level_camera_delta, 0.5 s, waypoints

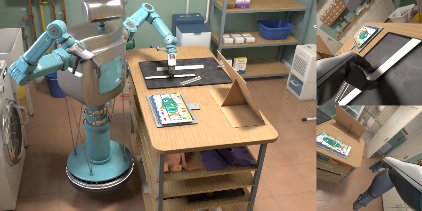R -303 687 1405, 0 100 0, 98 0 -20, 96, tips 15 -12 123, 21 106 124, 4 106 125. L 100 1021 2084, 0 100 0, -16 0 99, 32, tips 15 -24 125, 24 -71 126, 7 -71 125. Base. Camera 1050, 1 52 86, 100 -2 0

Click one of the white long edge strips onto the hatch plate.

Rt500500500i500500500m500500500 L500507500500500500473t501485497i500508499m500508499
